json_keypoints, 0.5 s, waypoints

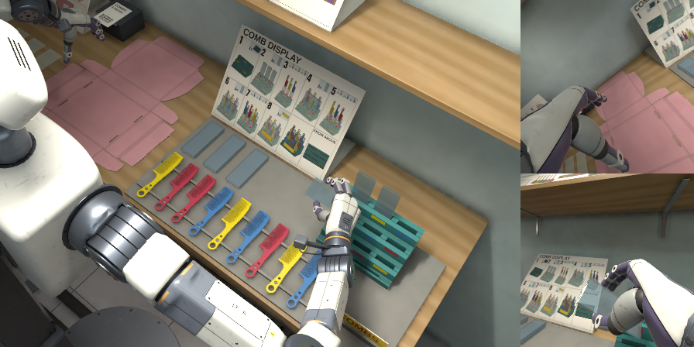R 544 -343 204, 51 68 -53, 75 -6 66, 46, tips 15 14 124, 24 75 125, 6 75 125, -10 42 56, -22 42 51. L 468 391 295, 0 0 -100, -100 0 0, 96, tips 15 12 123, 21 -106 124, 4 -106 125, -13 -107 122, -28 -104 102. Camera -146 -618 1272, 48 33 -81, 61 -79 4
{"right": {"points": [483.1, -424.4, 266.6, 519.2, -340.8, 181.7, 569.2, -344.5, 225.3], "thumb": [15.1, 13.7, 124.1], "index": [24.0, 75.1, 125.4], "middle": [6.1, 75.2, 125.2], "ring": [-10.4, 41.9, 56.2], "little": [-21.8, 41.6, 51.5]}, "left": {"points": [467.7, 391.3, 414.5, 409.8, 391.1, 294.5, 525.8, 391.2, 294.6], "thumb": [15.1, 12.0, 123.1], "index": [21.1, -105.6, 124.2], "middle": [4.0, -106.2, 125.3], "ring": [-12.6, -106.9, 121.5], "little": [-28.1, -104.4, 102.2]}}

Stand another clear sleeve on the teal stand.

{"right": {"points": [474.5, -543.2, 257.9, 564.9, -464.5, 231.4, 590.8, -504.1, 252.4], "thumb": [15.8, 27.2, 122.4], "index": [23.6, 67.9, 124.2], "middle": [5.8, 68.9, 124.1], "ring": [-10.6, 42.2, 56.0], "little": [-21.4, 41.6, 51.4]}, "left": {"points": [468.1, 391.2, 414.1, 410.1, 391.2, 294.1, 526.1, 391.2, 294.1]}}
